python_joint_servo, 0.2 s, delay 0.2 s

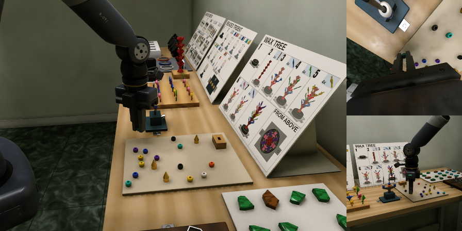R joints -1 39 99 0 42 -22, 471 5 51, 0 0 -100, 40 -92 0, 12. Torso joints 546. Base. Camera 102 -608 420, 57 70 -43, 77 -63 -1
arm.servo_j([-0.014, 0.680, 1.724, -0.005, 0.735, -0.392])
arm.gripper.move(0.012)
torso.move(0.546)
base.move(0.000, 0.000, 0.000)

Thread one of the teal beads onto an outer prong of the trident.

arm.servo_j([-0.071, 0.600, 1.544, -0.004, 0.996, -0.336])
arm.gripper.move(0.000)
